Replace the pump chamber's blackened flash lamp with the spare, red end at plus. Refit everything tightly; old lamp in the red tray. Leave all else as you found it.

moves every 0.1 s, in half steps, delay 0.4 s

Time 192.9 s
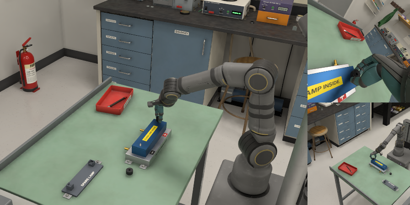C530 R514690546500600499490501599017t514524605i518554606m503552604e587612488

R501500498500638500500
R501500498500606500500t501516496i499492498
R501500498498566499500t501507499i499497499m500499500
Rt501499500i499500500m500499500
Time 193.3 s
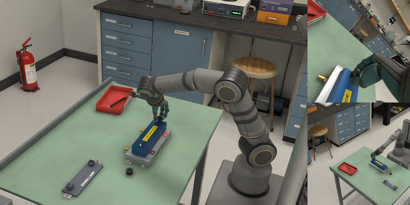C530 R514690546500600500571500571017t513522605i518553605m503551604e565619486

R500498500498508499500t501499500i500501500m500501500
R500498500500492500500t501499500i500502500m500502500
R500496500500468500500t501499500i500503500m500503500
R500496500499442502500t501496500i500505500m500505500
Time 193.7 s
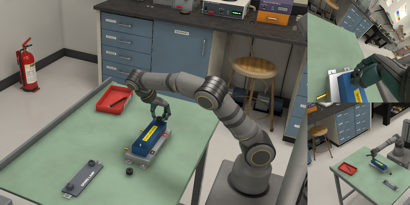C530 R514690546500600501597500524018t511522605i519553605m503552604e551629490

R500496500499406502500t501496499i500506500m500506500
R500498500500376500500t500498499m500505501
R500498500500354500500
R500498500500342500500t500501500i499501500m501502501
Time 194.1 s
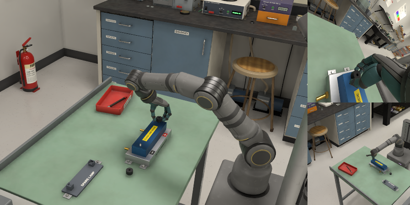C530 R515690546500600500596499528023t512519605i518556605m503554604e551629490

R500500500500338500500
R498500499500338500500
R498502499500350500500
R498500499500364500500
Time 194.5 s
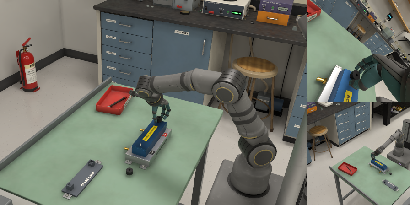C530 R515690546500600500559500581031t513517604i518561605m503560605e563620486

R498500499500376500500
R497498501501386503500
R499496504501394503500e544502533
R498494506503398503500
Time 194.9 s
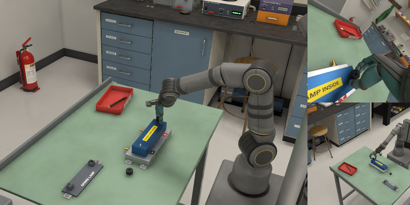C530 R515690546501600499476501597031t513517604i517561605m504561605e585612488

R499496504502392501500e556520594
R497500503502382501500
R499504502500370500500
R499510502498358499500
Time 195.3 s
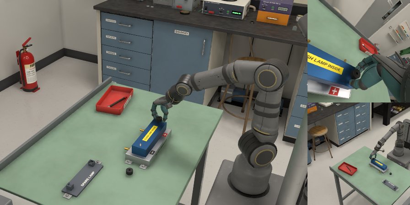C530 R515690546500600499424501565031t513517604i517561605m504561605e596611491

R500510500501348498500
R499508502500342500500
R499506502500340500500
R500506500500338500500
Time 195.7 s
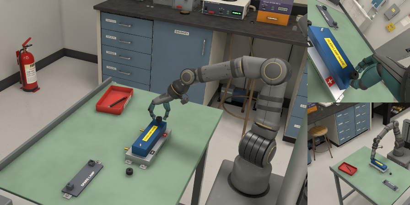C530 R514689546500600500400500506031t513517604i517561605m504561605e606616509

R501506498500348500500t500505500i500496500m500495500
R501502498500370500500i500495500
R501500498501402498500t500505500m500495500
R500498500501440498500t500504500i500495500m500495500
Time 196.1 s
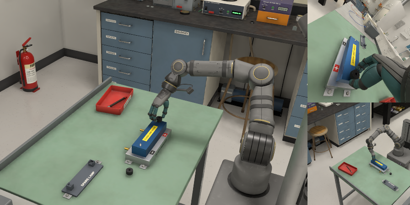C530 R514689546500600500431500428031t513517604i517561605m504561605e604635535

Rt500502500i501500500m500495500
Rt500499500i500501500m500494500
Rt500505499i500496499m500499499
Rt500511497i499492498m500498498
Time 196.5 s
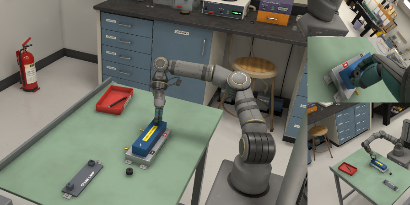C530 R514690546499600500488500401022t513522604i517557605m504556605e587647543

R502498501500504500500t500509498i500494499m500499498
R500498500500532500500t500509498m500497499e530482497
R500498500500572500500t501510497i500493498
R500498500500612500500t501511497m500496499
R500498500500640500500
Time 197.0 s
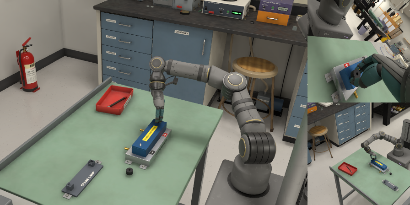C530 R514690546500600500501500400020t513523604i518555605m504554606e583649543

R499498502499654502500t502512497i499492498m500496498e617410431
R499498502499660502500t502514496i499491497m500495498
R499498502499662502500t502515495i499490497
R499496502499662502500
